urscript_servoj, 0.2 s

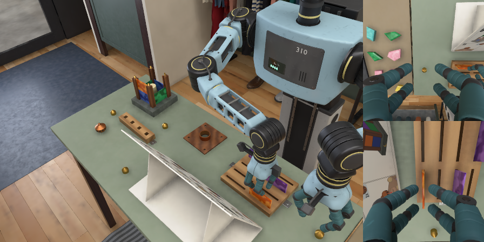R joints 81 -8 -91 73 -98 89 82, 405 129 98, -1 -1 -100, -100 1 1, 14, tips 18 -15 131, 19 15 131, -19 15 131, -19 -16 131. L joints 99 64 -85 98 -84 103 -55, 476 325 251, 0 0 -100, 0 -100 0, 34, tips 19 25 131, 19 -25 131, -19 -25 131, -19 25 131. Torso joints 728. Base. Camera 902 434 895, -45 -59 -67, -74 67 -10
servoj([1.4135, -0.1463, -1.5816, 1.2797, -1.7174, 1.5475, 1.4370]) # right
rq_move(222) # right
set_thumb([0.018, -0.015, 0.131]) # right
set_index([0.019, 0.015, 0.131]) # right
set_middle([-0.019, 0.015, 0.131]) # right
set_ring([-0.019, -0.016, 0.131]) # right
servoj([1.7352, 1.1099, -1.4800, 1.7088, -1.4662, 1.7966, -0.9570]) # left
rq_move(178) # left
set_thumb([0.019, 0.025, 0.131]) # left
set_index([0.019, -0.025, 0.131]) # left
set_middle([-0.019, -0.025, 0.131]) # left
set_ring([-0.019, 0.025, 0.131]) # left
set_torso([0.728])
set_base([0.000, 0.000, 0.0000])

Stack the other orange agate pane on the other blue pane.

servoj([1.4107, -0.1614, -1.5847, 1.2644, -1.7265, 1.5338, 1.4385]) # right
servoj([1.7349, 1.1096, -1.4800, 1.7077, -1.4657, 1.7960, -0.9577]) # left
set_base([0.000, 0.000, 0.0001])
